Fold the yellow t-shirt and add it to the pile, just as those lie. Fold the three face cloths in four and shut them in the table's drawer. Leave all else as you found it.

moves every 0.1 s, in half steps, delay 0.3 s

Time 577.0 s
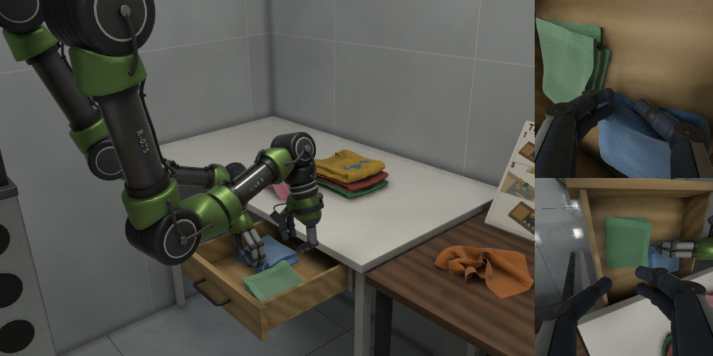C523 R510655523482592535442461572028t500476646i512522646m488522646e451609453 L481696568530588463445548569025t500522646i512480647m488479647e402605543

L486468489
L484454488
L487438490
L491426493
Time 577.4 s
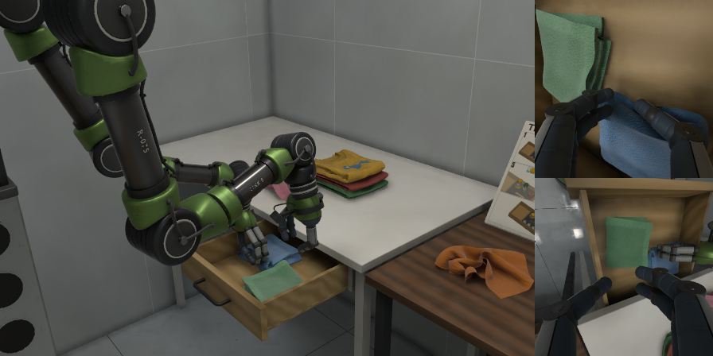C523 R510655523482592535442461572028t500476646i512522646m488522646e451609453 L483695569530588463445548569025t500522646i512480647m488479647e403604544

L494420495
L495420496
L497424500503504500500
L498430503507510501500
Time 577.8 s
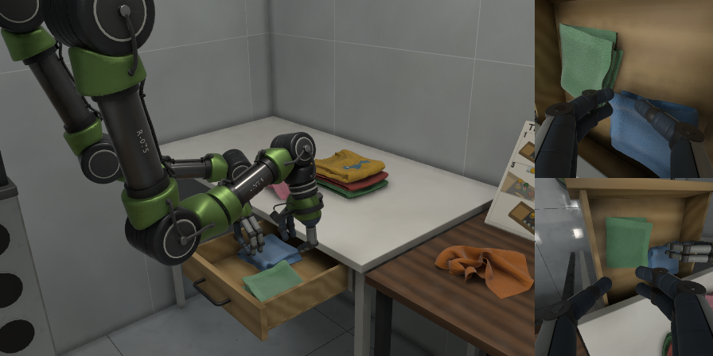C523 R510655523482592535442461572028t500476646i512522646m488522646e451609453 L480685568530588463445548569025t500522646i512480647m488479647e397606541

L494434513510516503500
L491438524515518504500
L486440540518520504500
L483444550518520504500
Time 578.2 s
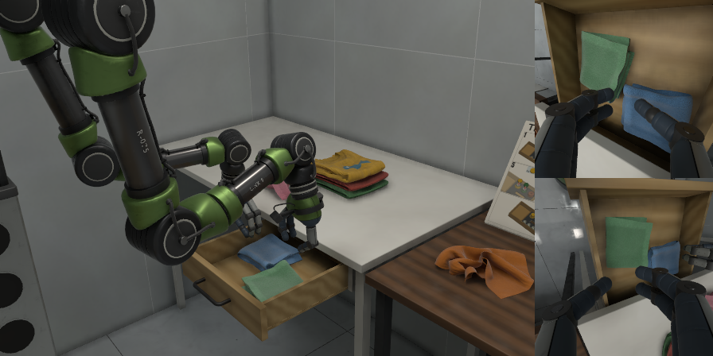C523 R510655523482592535442461572028t500476646i512522646m488522646e451609453 L480671568529589464447546571025t500522646i512480647m488479647e394607539

L480448564518520504500
L477452571516520505500
L478460570515518504500
L480466564513514503500
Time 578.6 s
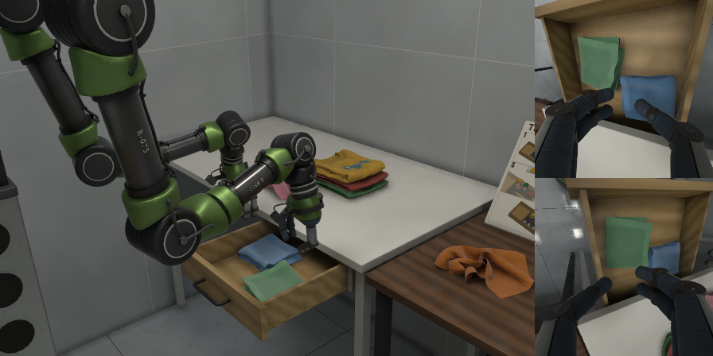C523 R510655523482592535442461572028t500476646i512522646m488522646e451609453 L478660574523593470455537581025t500522646i512480647m488479647e395607540

L485476552512512501500
L488482541509508502500
L491490524
hold
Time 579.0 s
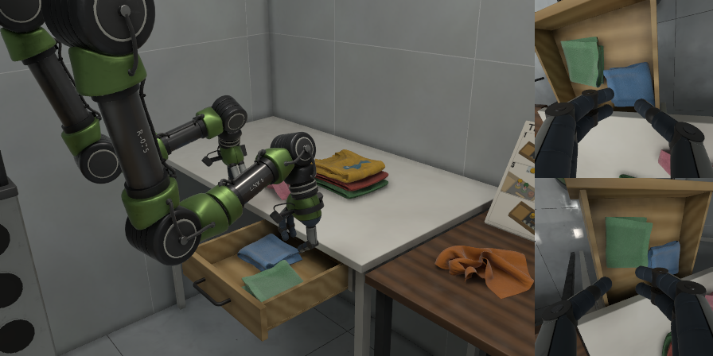C523 R510655523482592535442461572028t500476646i512522646m488522646e451609453 L474653587518596476464529589025t500522646i512480647m488479647e396607542

hold
hold
R498498499
R498490499e502490501 L498490499e502490501
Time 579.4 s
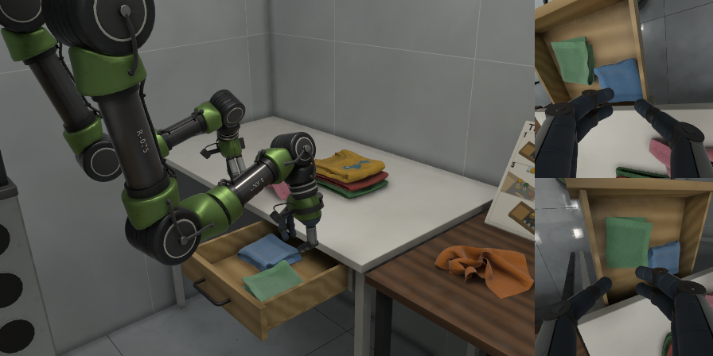C523 R510655523482592535442461572028t500476646i512522646m488522646e451609453 L472650593516596479467525591025t500522646i512480647m488479647e396606544

R498474499e502476501 L498474499e502476501
R498456499e502460501 L498456499e502460501
R498442499e502452501 L498442499e502452501
R498440499e503450502 L498438499500502500500e503448502
R498444499e503450502 L498442499e503450502
